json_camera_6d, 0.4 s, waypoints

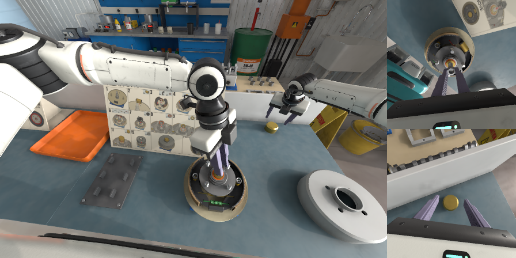R 435 -54 674, 24 38 89, 81 43 -40, 80. L 82 112 381, 23 77 59, 59 -59 55, 23. Base. Head 6 47. Camera 537, 0 -68 -73
{"right": {"position": [0.435, -0.054, 0.674], "rotation": [0.535, -0.819, 0.207, 0.810, 0.429, -0.400], "gripper": 0.080}, "left": {"position": [0.082, 0.112, 0.381], "rotation": [-0.774, -0.226, 0.592, 0.592, -0.592, 0.547], "gripper": 0.023}, "base": [0.000, 0.000, 0.000], "head": [0.109, 0.820]}

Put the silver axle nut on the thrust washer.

{"right": {"position": [0.435, -0.054, 0.674], "rotation": [0.536, -0.818, 0.209, 0.810, 0.429, -0.399], "gripper": 0.080}, "left": {"position": [0.081, 0.113, 0.382], "rotation": [-0.772, -0.228, 0.593, 0.593, -0.592, 0.545], "gripper": 0.000}, "base": [0.000, 0.000, 0.000], "head": [0.119, 0.811]}
